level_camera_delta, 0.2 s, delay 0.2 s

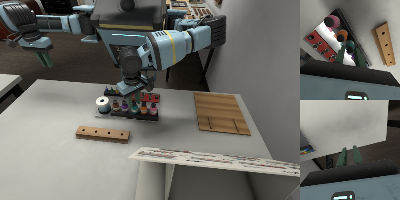R -483 374 601, 0 100 -1, -99 0 15, 19. L -62 457 433, 0 100 -1, -77 0 -64, 29. Base. Camera 543, 1 71 70, 100 -2 0

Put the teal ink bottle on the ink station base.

L500470501500500500500
